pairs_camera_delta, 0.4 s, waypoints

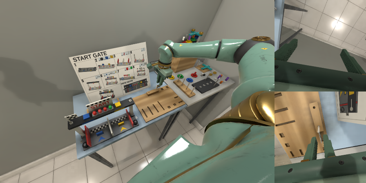R 142 -58 641, -2 67 74, -44 -67 60, 17. L -499 162 235, 0 67 74, -81 43 -39, 110. Base. Camera 532, 0 -67 -74

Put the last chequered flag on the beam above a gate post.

R: position x=-1 y=+20 z=+22 rotation rx=-0.1 ry=+0.1 rz=+0.0 | L: position x=+0 y=+0 z=+0 | base forward=+0 left=+0 turn_left=+0.0
